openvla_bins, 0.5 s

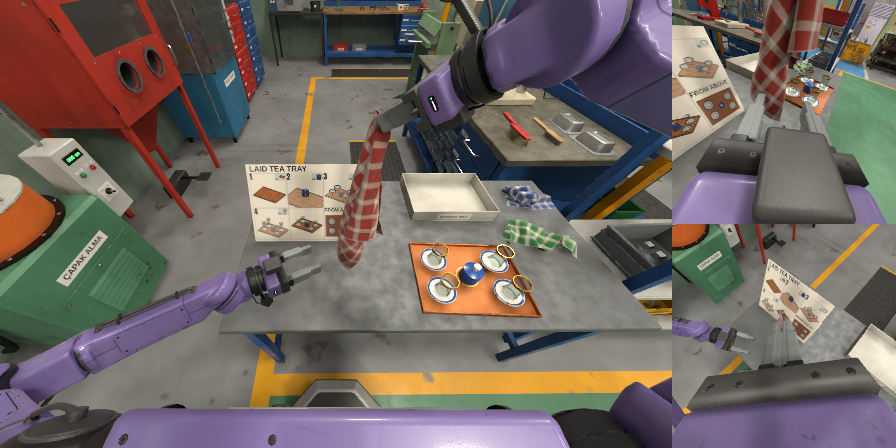R 83 -168 360, -52 -1 85, 64 -67 38, 2. L -63 90 572, 88 -29 36, 46 68 -57, 51. Base. Head 0 50. Camera 1541, 0 -64 -77

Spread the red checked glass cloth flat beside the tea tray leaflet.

139 124 132 127 166 173 5 148 132 126 128 116 113 139 128 128 128 128 128
